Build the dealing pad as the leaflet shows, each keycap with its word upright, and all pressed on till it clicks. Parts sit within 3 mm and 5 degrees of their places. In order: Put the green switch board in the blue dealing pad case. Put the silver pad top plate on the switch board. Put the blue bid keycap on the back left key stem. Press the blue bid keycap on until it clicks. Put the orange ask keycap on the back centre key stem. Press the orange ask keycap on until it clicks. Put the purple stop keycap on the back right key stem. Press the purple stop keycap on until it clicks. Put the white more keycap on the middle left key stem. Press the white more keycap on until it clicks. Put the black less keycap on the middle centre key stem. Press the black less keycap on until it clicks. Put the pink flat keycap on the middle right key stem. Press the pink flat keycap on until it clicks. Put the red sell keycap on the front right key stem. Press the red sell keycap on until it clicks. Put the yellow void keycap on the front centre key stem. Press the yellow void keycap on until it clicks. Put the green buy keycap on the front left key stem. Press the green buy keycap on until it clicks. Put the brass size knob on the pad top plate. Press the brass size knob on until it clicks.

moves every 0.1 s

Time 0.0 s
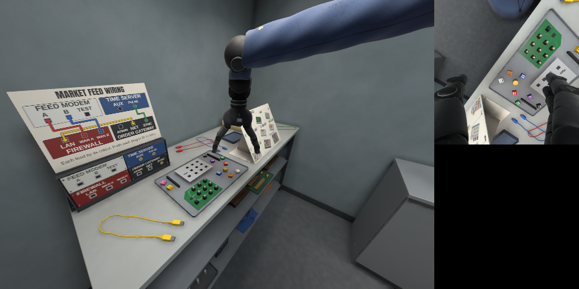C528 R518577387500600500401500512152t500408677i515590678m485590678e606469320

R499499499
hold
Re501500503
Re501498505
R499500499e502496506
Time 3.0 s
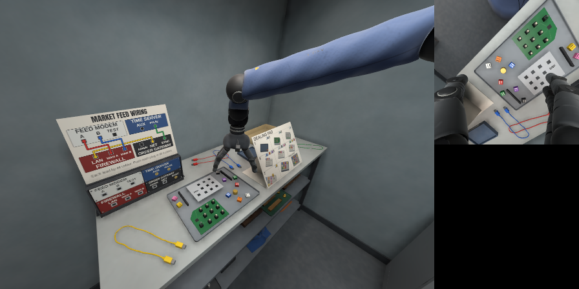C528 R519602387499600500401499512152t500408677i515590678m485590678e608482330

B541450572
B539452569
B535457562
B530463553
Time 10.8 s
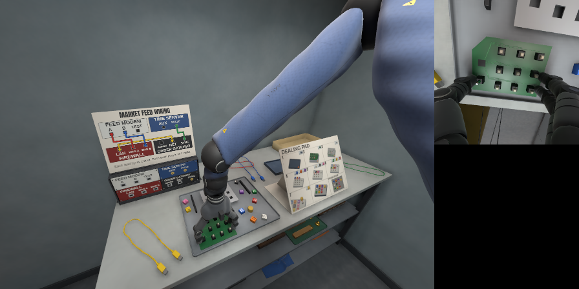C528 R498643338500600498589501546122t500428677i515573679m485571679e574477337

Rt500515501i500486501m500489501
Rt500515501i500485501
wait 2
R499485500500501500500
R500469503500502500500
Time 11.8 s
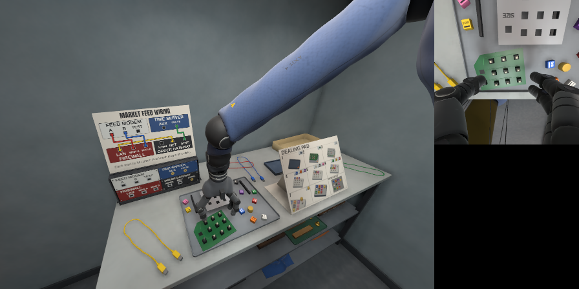C528 R500625349499600499596501528088t500447678i515556679m485557679e583467328

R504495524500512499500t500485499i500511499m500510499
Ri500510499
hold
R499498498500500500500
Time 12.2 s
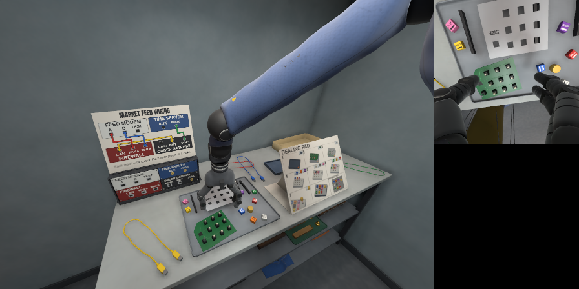C528 R501623354500600499599500517112t500432677i515566678m485566678e584468327

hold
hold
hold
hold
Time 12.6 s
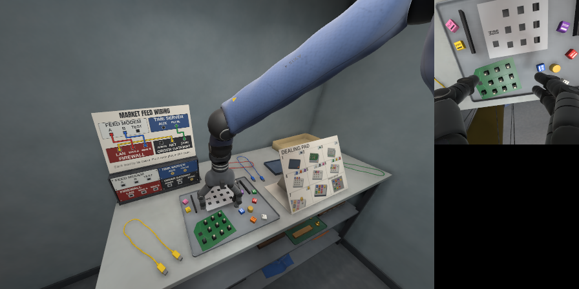C528 R501623355500600498599501517112t500432677i515567678m485567678e584468327

hold
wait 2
R496506490500492500500t500495500i500505500m500505500
R494513479501484500500t500489500i500511500m500511500
R491519469501477499500
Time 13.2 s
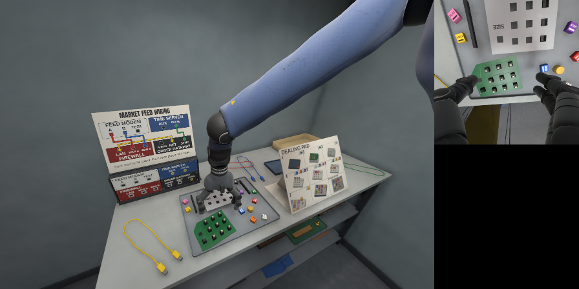C528 R500626351500600499596501528121t500427677i515571678m485571678e582469328

R491520465501474499500e481503507
R492518470501477500500e483503506
R494512478500483501500
R497506488500491500500
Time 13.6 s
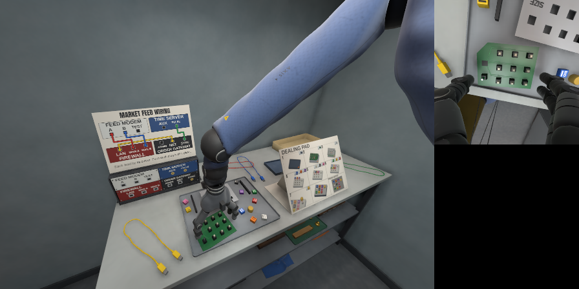C528 R498634339500600500582500557134t500421677i515577678m485577678e575469331

R498502495500497500500
hold
hold
hold
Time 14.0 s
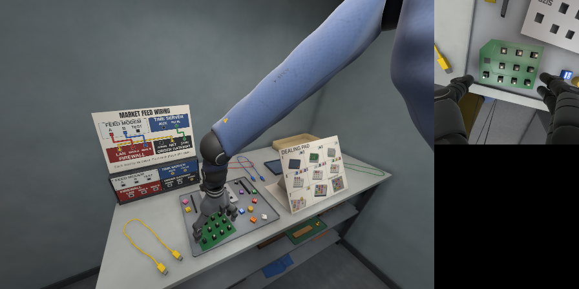C528 R497634338500600500581500559134t500421677i515577678m485577678e574470331

R500505500499500500500
R500511501498499500500
R500515501
R500514500
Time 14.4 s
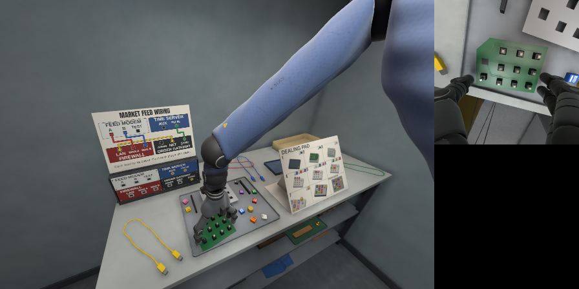C528 R497639338500600498580501560134t500421677i515577678m485577678e574473334

R499512499
R499509499
R499505499
hold
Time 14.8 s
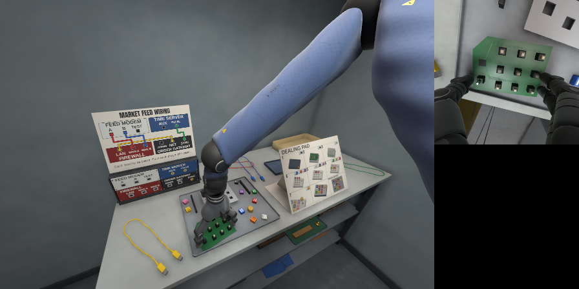C528 R498643338500600498580501559134t500421677i515577678m485577678e573477337

hold
Rt500506500i500496500m500496500
Rt500507500i500490500m500490500
hold
Rt500502500i500501500m500495500
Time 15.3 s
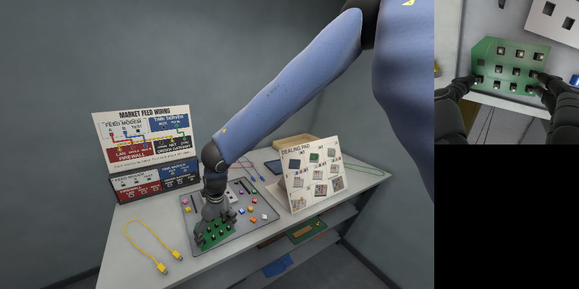C528 R498643338500600498580501559123t500425676i515572678m485570678e573476337

Rt500500501i500498501
Rt500508502i500493501m500494501
Rt500514502i500487501m500489501
R499500499t500517502i500486501m500487501
Rt500518501i500485501m500486501
Ri500484501m500485501
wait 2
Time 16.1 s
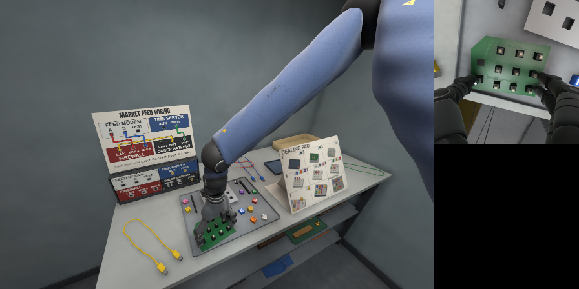C528 R497643338500600498580501559122t500426677i515572678m485569678e573477337

R499485500e505490491
R500470503500502500500e511480482
R502457514500508500500e519475477
R505456526500515500500e523480479
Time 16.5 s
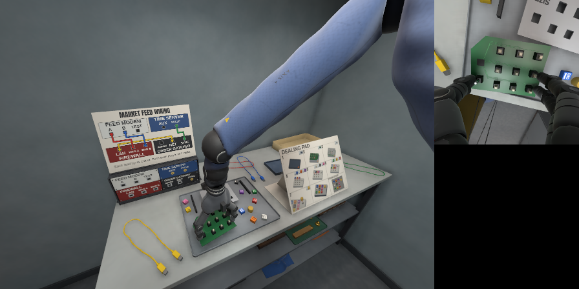C528 R498635339500600498582501557122t500426677i515571678m485569678e577469330

R508467541500523500500e521492489
R510482552500529499500e516505500
R510492557500531499500e511513508
R510497558501532499500e508516512
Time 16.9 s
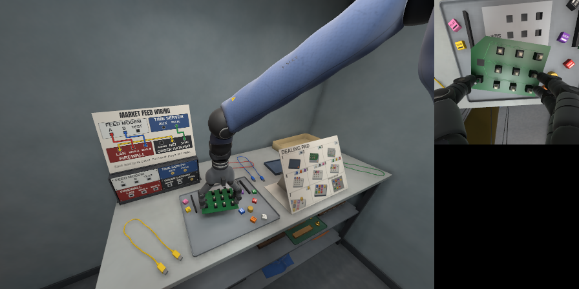C528 R502623361500600498598501520122t500426677i515571678m485569678e584469328

R511498557501532499500e505517514
R511499557501532499500e503519515
R512499557501532499500e501520516
R513499557501533499500e502523517
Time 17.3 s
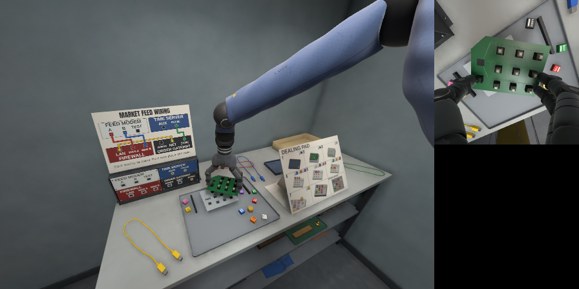C528 R507623385500600497597500474122t500426677i515571678m485569678e586477334

R515499556501534499500e511534521
R519499554501534499500e513537521
R524499552502535499500
R528499549502535498500
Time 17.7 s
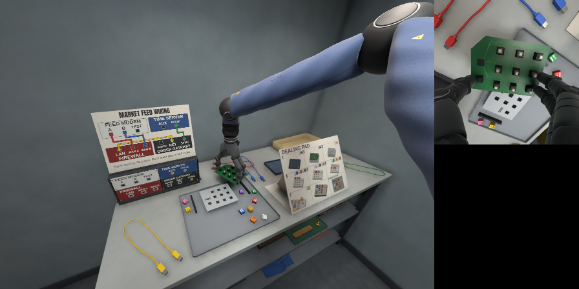C528 R515623408499600497572499431122t500426677i515571678m485569678e591489341

R532499545501535498500
R536498542501535499500
R541498539501536499500
R546499534501536499500
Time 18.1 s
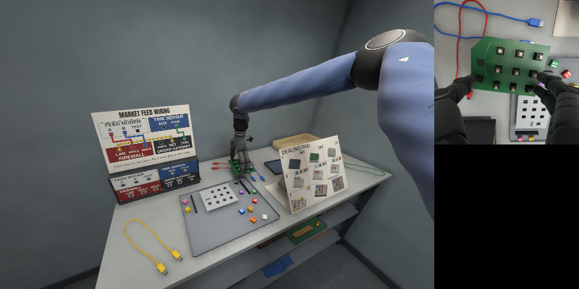C528 R531623427499600497528498404122t500426677i515571678m485569678e595498345

R549499530501535499500e515518504
R551499526501534498500
R553498522501533498500
R554499519501532498500
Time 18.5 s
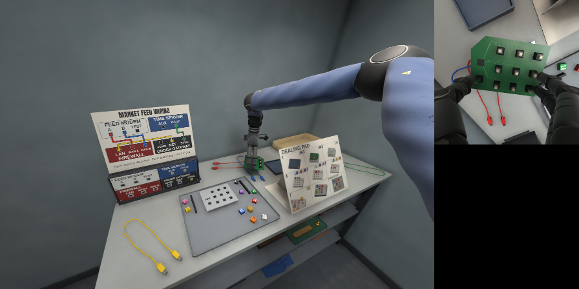C528 R552623438499600498478498402122t500426677i515571678m485569678e603504345

R556498518500532499500
R555498517500532499500
R555499517500532499500e511517503
R555499518500532498500e504513503
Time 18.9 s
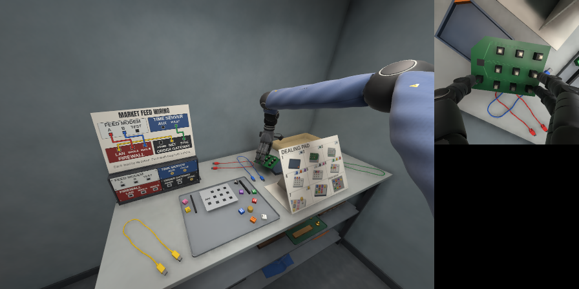C528 R576624446498600498436497423122t500426677i515571678m485569678e610511345

R554500517500531498500e500515506
R549505516500529498500
R539516513500523499500
R527525508500516499500
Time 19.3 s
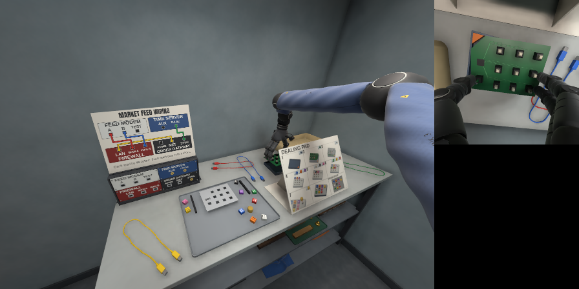C528 R596627454498600497411497455122t500426677i515571678m485569678e612518347

R513527503501508499500
R503521501
R499510499
hold
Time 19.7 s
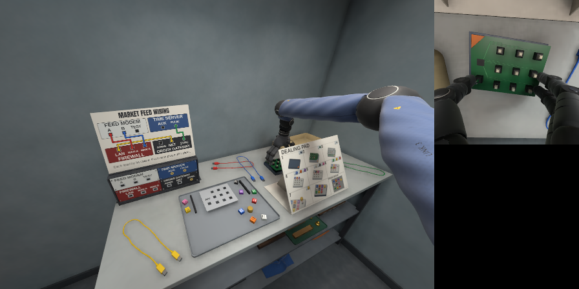C528 R600636455499600498408498462122t500426677i515571678m485569678e614525348

hold
hold
R499499499
hold
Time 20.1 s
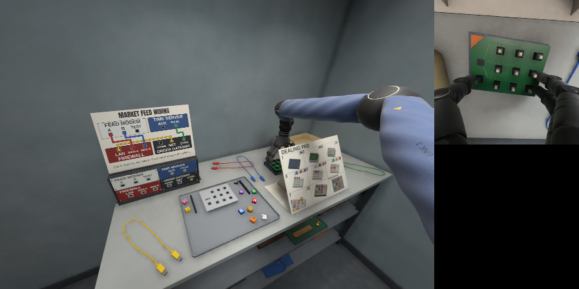C528 R600636455499600498408498462122t500426677i515571678m485569678e614525348

hold
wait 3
R499497498
hold
hold
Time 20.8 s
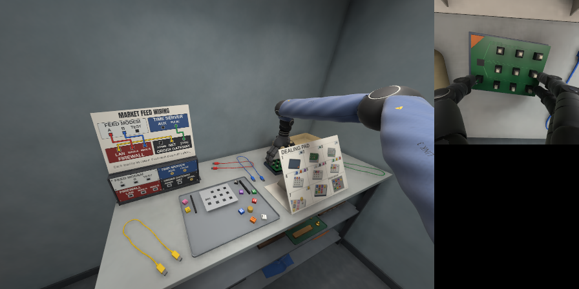C528 R600636455499600498408498462122t500426677i515571678m485569678e614524347

hold
R501501500
R502503500
R501502500501500500500
hold
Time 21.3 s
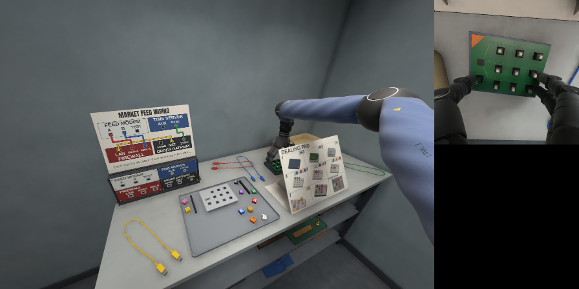C528 R601638455499600499408498462122t500426677i515571678m485569678e615525347

hold
hold
R499498499
hold
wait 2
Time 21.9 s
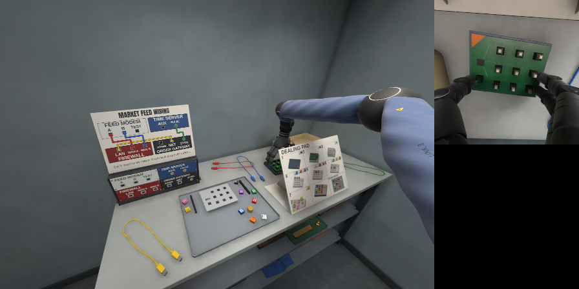C528 R601637455499600499408498462122t500426677i515571678m485569678e615525347

R499498498501500499500
hold
R499499498
R499500499
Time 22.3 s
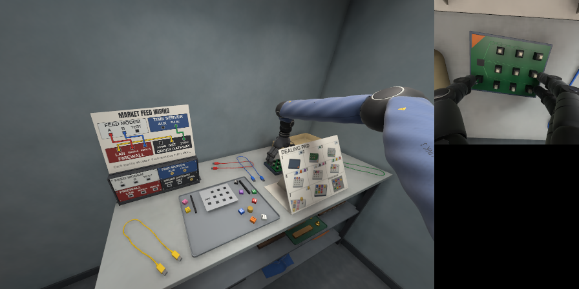C528 R601638455499600500408499461122t500426677i515571678m485569678e616525347

R499501499
R499501499
R499501499
hold
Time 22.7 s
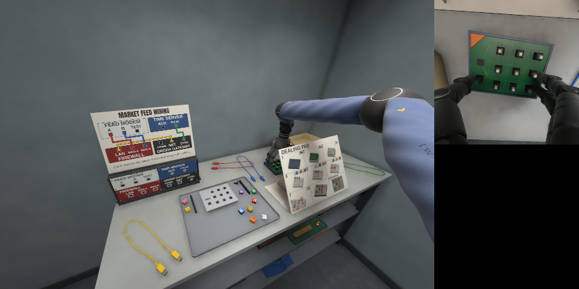C528 R601639455499600500408499462122t500426677i515571678m485569678e616526347

hold
R498499499i500485501m500486501
Rt500513502i500489501m500490501
Rt500505501i500497501m500499501
R499499499t500499500i500503500m500505500
Rt500499500i500504500m500506500
Rt500499500m500507499
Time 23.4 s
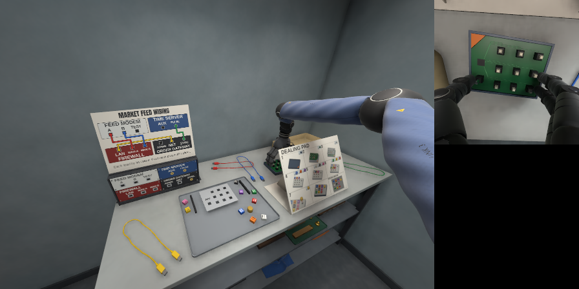C528 R601639455499600500408499462124t500424677i515572679m485570679e616526347

Rt500499500i500504499m500507499
Ri500504499m500508499
Ri500505499m500509499
R497498498m500510499
R497496498i500505499m500510498
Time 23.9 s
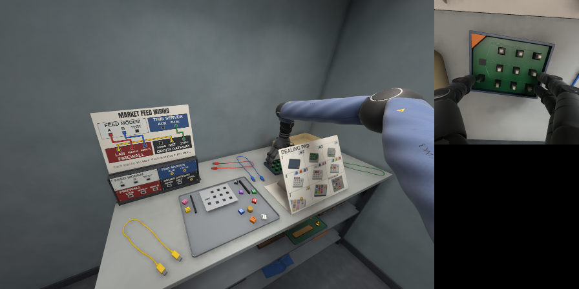C528 R601639455499600500408499462126t500424677i515574678m485570679e616526347

R497491498i500503499m500511498
R497487498i500499500
R499489499m500499500
Rm500495501
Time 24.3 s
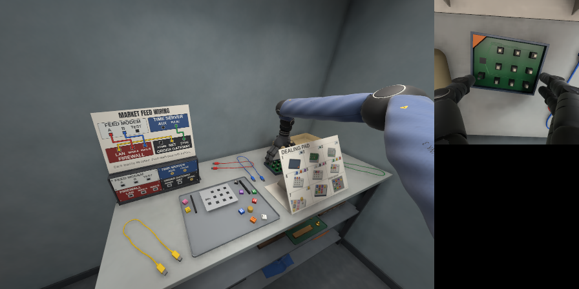C528 R601635455499600500408500462132t500424677i515576678m485580677e616524347

hold
Ri500499500
R499496498t500503500i500495500m500496500
R497485497t500511500i500489500m500489500
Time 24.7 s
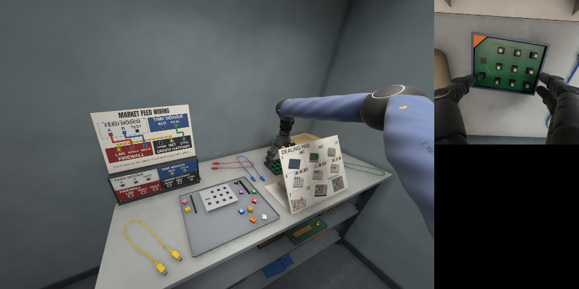C528 R601635455499600500408499462128t500424677i515574678m485575678e616524346

R492473495501497500500t500503501i500496501m500497501
R476471487501490500500t500499500i500497500m500498500e498478494
R459477477500484499500t500499500i500497500m500496500
R448487472499480499500m500497499
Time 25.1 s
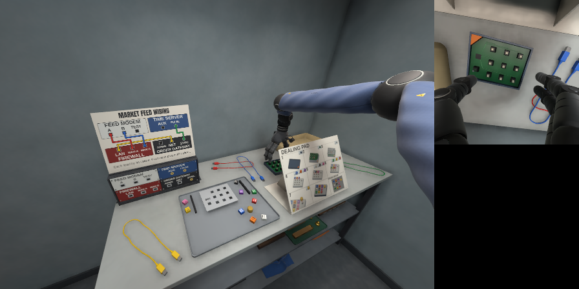C528 R594627451500600501412500453120t500427677i515569678m485570679e617514343

R445495470499478500500t500504500i500497500m500496500
R445500469499478500500t500505500m500498500
R446499468499478500500t500503500m500499500e494489498
R446498467499477501500t500506500i500494500m500495500e492488499
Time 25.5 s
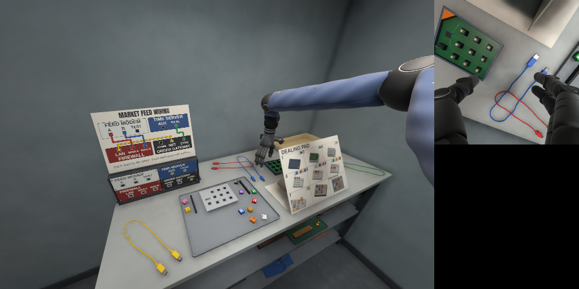C528 R570625438501600501433501426110t500432677i515565678m485565678e616508341

R446498466499477501500t500501500i500499500m500499500e491490500
R447499466499478501500t500504500i500496500m500496500e490491500
R447499465499478501500t500499500i500502500m500501500
R449499464499477501500i500502500
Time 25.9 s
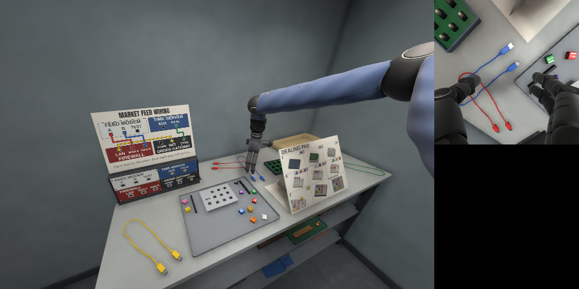C528 R548625424501600500461501408104t500435677i515562678m485562678e612502340

R449498463500477501500m500502500
R450498461500478500500
R451499459499478500500e483490502
R453499459499478501500e482491503
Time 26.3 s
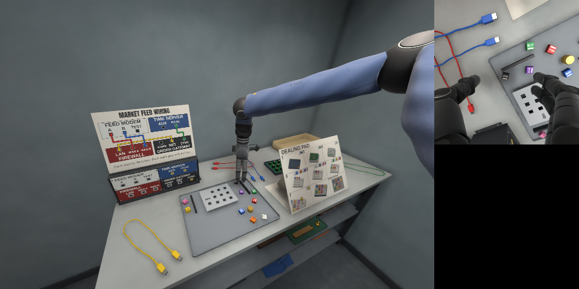C528 R528625408501600501493501400108t500434677i515564678m485564678e606497340

R453499458499478501500e481492503
R454498458499478501500e480493504
R454500458499478500500e477494505
R460507464499481500500e478500507
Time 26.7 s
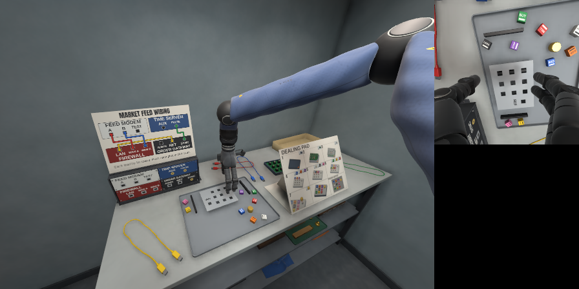C528 R511625392500600501521501402108t500434677i515564678m485564678e597493341

R468515471499485500500e481506509
R481519483499491501500e488512510
R492518492e496513509
R499511498
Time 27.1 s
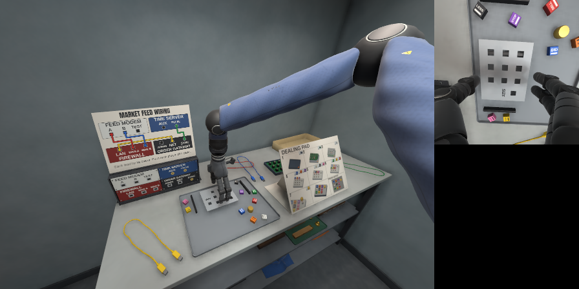C528 R500632382500600500539500408108t500434677i515564678m485564678e591495345

hold
R499499499
hold
hold
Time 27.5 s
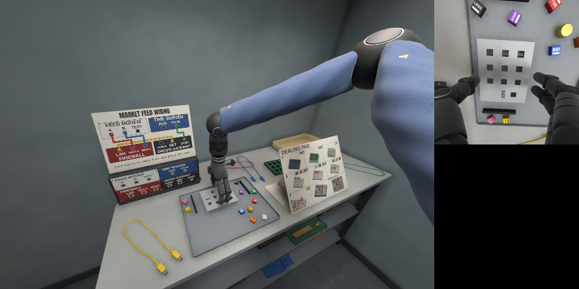C528 R500633382500600500538500408108t500434677i515564678m485564678e591496345

hold
hold
hold
R499499500
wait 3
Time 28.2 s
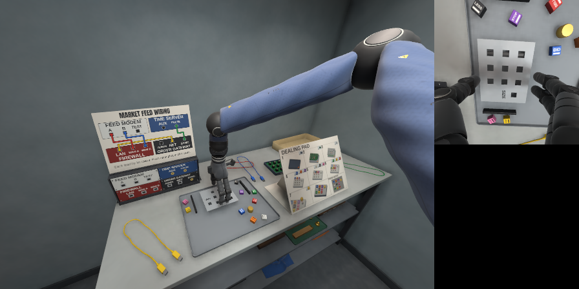C528 R500633382500600500538500408108t500434677i515564678m485564678e591496345

R500507500
R500514501500500501500
R500517501
R500513501
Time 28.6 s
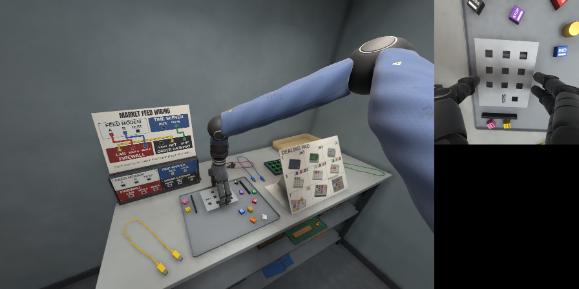C528 R500638383499600499538500408108t500434677i515564678m485564678e592500347

R499507499
hold
hold
R499501499
Rt500506500i500496500m500496500
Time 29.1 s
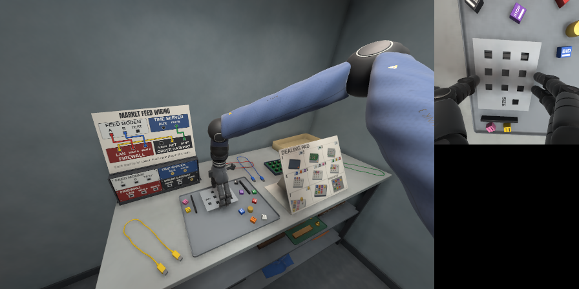C528 R500640383499600500538500408108t500434677i515564678m485564678e592501348

Rt500513500i500488500m500488500
R499501499t500506500i500497500m500497500
Rt500509501i500493501m500494501
Rt500512500i500491501m500492501
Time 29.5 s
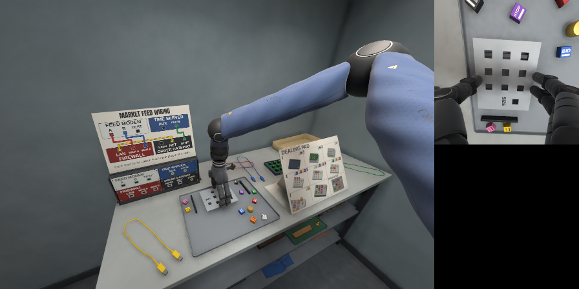C528 R500640383499600499538500408099t500439677i515561678m485561678e592501348

hold
hold
hold
hold
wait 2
